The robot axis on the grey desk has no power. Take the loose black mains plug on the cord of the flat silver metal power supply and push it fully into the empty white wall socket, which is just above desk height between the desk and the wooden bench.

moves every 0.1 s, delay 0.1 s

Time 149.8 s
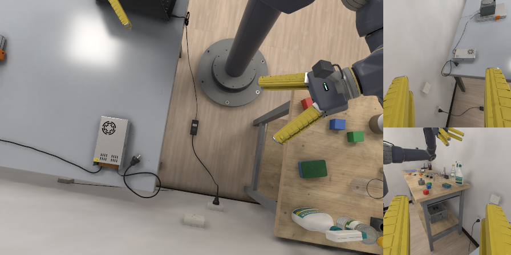C584 R464677358577507436436513424110e447736446 L543640273417550474483522596110e654663258

hold
Re496494509
Re489484524
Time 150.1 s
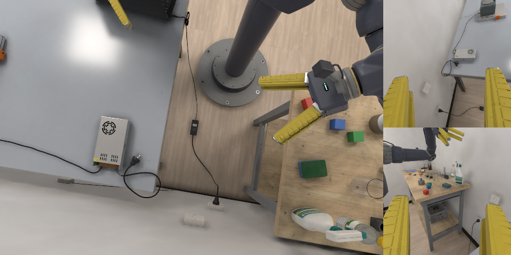C584 R464677358577507437436513424110e447736446 L543640273417550474483522596110e654663258

Re485476533
Re484473534
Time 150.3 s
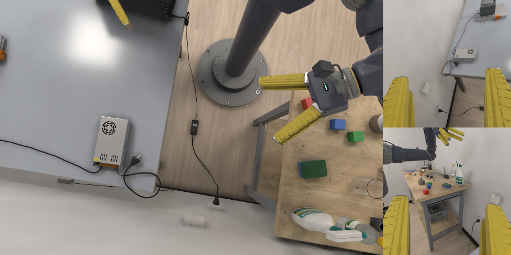C584 R464677358577507437436513424110e445733451 L543640273417550474483522596110e654663258

Re485471532
Re485469530
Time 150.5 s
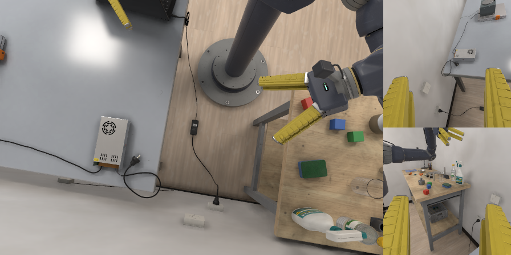C584 R464677358577507437436513424110e442727458 L543640273417550474483522596110e654663258

Re485466528
Re486465526
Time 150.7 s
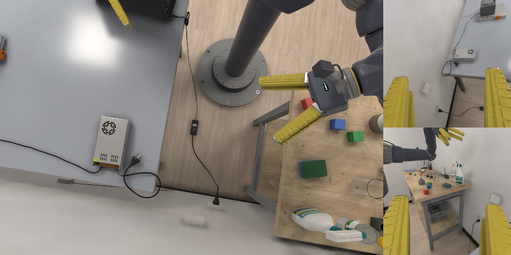C584 R464677358577507437436513424110e438720465 L543640273417550474483522596110e654663258

Re487464523
Re488463520
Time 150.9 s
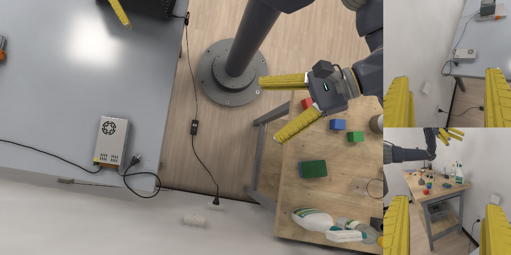C584 R464677358577507437436513424110e435713470 L543640273417550474483522596110e654663258

Re488463517
Re489463515
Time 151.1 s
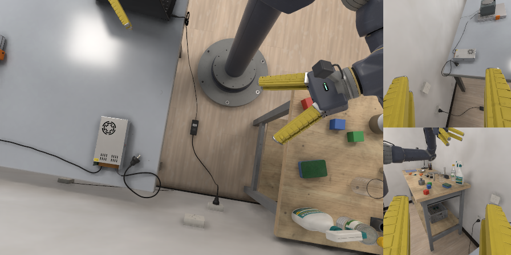C584 R464677358577507437436513424110e432705475 L543640273417550474483522596110e654663258

Re490464512
Re491465510
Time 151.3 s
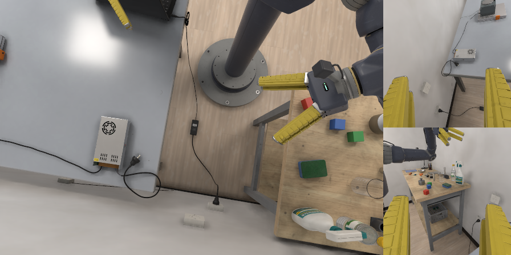C584 R464677358577507437436513424110e430697478 L543640273417550474483522596110e654663258

Re492467507
Re493470505
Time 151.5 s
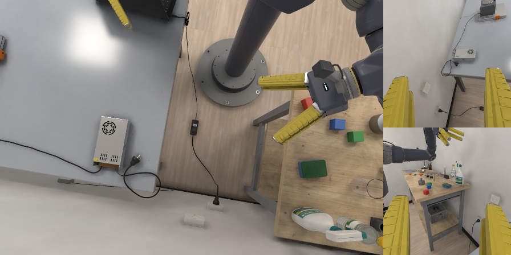C584 R464677358577507437436513424110e428689480 L543640273417550474483522596110e654663258

Re494473504
Re495476503
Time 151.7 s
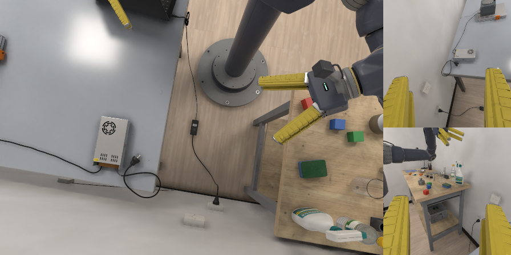C584 R464677358577507437436513424110e426683481 L543640273417550474483522596110e654663258

hold
hold
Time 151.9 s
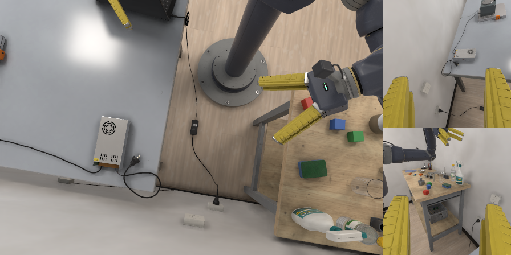C584 R464677358577507437436513424110e425677482 L543640273417550474483522596110e654663258

hold
R499503492501503499500 L495507494499498499500
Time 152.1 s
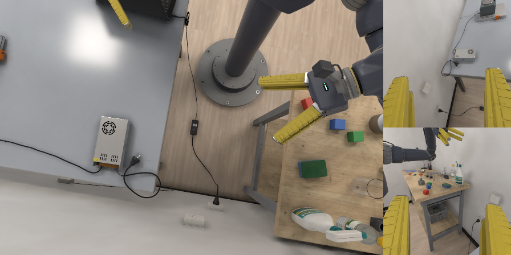C584 R464677358577507436436513424110e425676482 L543640273417550474483522596110e654663258

R498507484501507497497 L489516488497496498496
R497510476502510496500 L484523483495493497500
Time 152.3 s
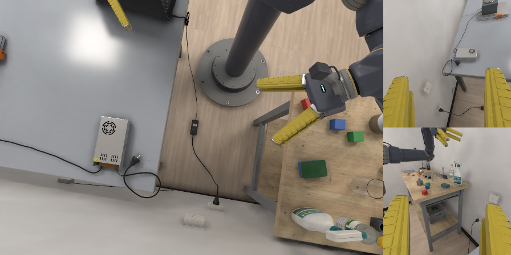C584 R463678356575507434434514426110e425677481 L542642271418550472481524595110e653664258

R496512472502513495494 L481528480494491496492
R494512468502515494500 L478534477492490495500
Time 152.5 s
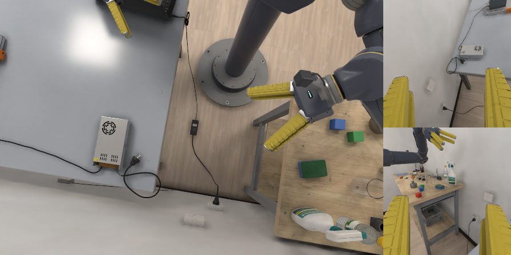C584 R463680350570505429429518432110e425680479 L538648267421551465477528593110e649666257

R492514465503517493493 L476538475491489495488
R491514464503518492500 L475540476490489497500e467531499
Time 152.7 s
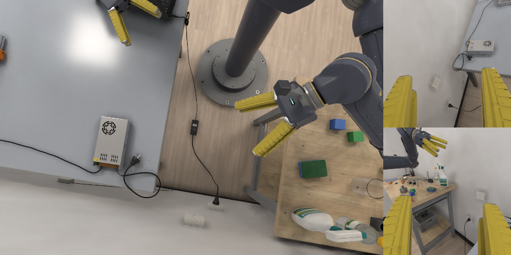C584 R461683343562503421423522440102e425684477 L533655262426552457471534589100e644670256

R489515465504518492497 L474541479489489498493e466538502
R487516465504517492500 L474543482488489499500e467541505
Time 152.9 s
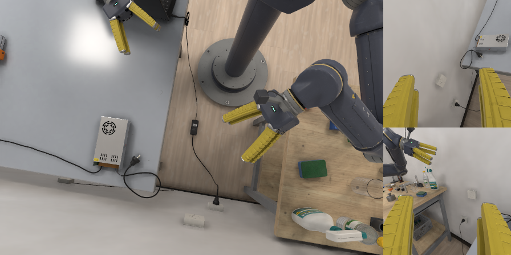C584 R459686335551502414418529451099e424688473 L527664257431550447465541584095e637676255

R487517465504517492495 L475543484487490500491e471543509
R488518467505516493500 L477541488488492501500
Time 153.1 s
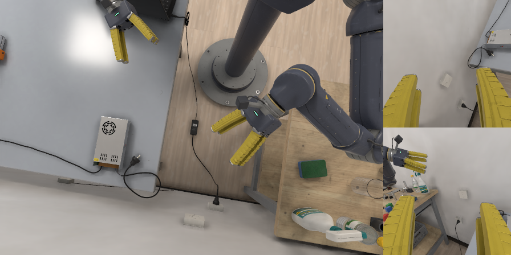C584 R457690328541502409414535462096e423690469 L522673253436545438459549577088e630684256

R488518470505515494496 L479539491488494502487
R486521469506516495500e486481468 L478540492488497503500
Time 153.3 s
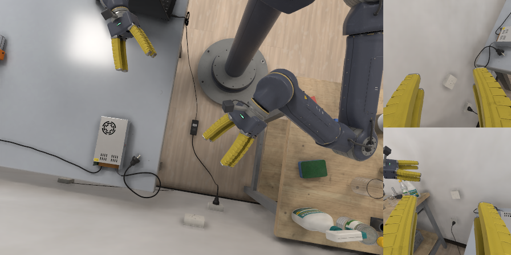C584 R454694320531503405413541473091e421688463 L517682251439539431455555571080e625693259

R485526465508516495494e488486461 L476543493488501505484
R486531462511516496500e489490454 L476544493488505506500
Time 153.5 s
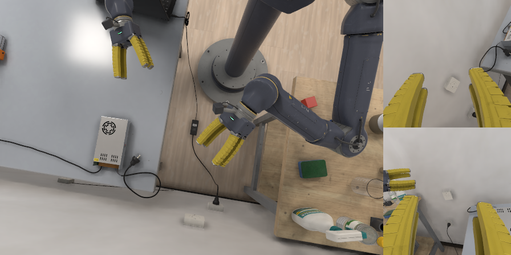C584 R451698313520506402412545485088e418685456 L512691249439532427453560565070e623701262

R488533461512515497494e492492449 L476541493488510505487
R489535460513514499500e494492445 L478535493488514504500
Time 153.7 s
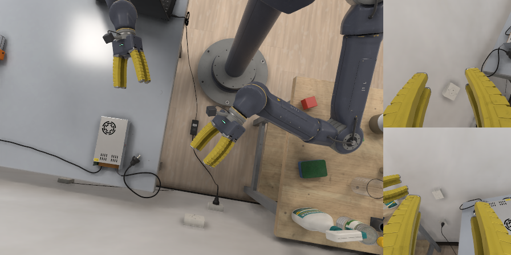C584 R449705305509513401413549498082e416684447 L507700247435523427453563562059e624707265

R491536460514513501494 L481527494489517503491
R493536460515512502500 L485521496491518502500
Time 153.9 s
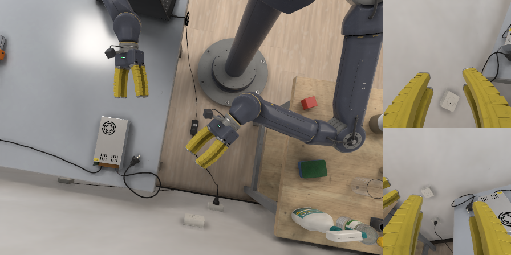C584 R446713296500522403414549511077e415682436 L502707246427515433458567561051e627708266

R495536460515510503494 L488515498492518500492
R496536460516509505500 L490512499492518499500
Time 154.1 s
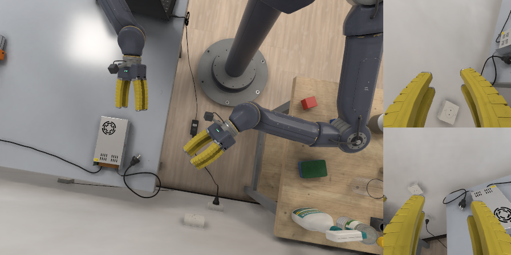C584 R445721288492532406414546523071e415681423 L498711245419510442465571561044e630707265

R497536461517509506493 L491509500492519498495
R499536461517508507500 L493508501493518498500
